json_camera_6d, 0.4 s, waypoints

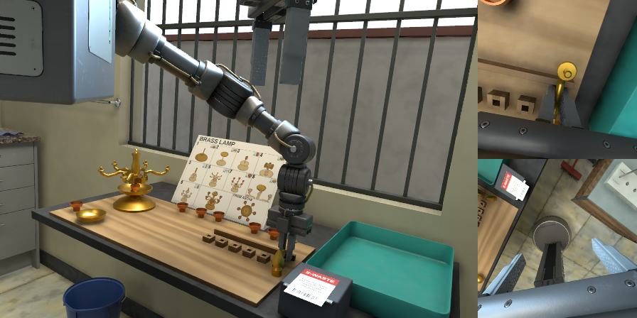R 40 -102 414, -8 98 18, 23 20 -95, 110. L 125 256 916, -8 98 18, 84 17 -52, 10. Camera 437, 8 -98 -18
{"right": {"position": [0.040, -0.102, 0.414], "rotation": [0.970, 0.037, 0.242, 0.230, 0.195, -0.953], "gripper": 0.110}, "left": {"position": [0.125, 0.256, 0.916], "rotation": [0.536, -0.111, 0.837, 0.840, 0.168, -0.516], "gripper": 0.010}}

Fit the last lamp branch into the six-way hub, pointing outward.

{"right": {"position": [0.040, -0.102, 0.414], "rotation": [0.970, 0.038, 0.240, 0.228, 0.195, -0.954], "gripper": 0.110}, "left": {"position": [0.127, 0.220, 0.910], "rotation": [0.536, -0.112, 0.837, 0.840, 0.167, -0.515], "gripper": 0.000}}
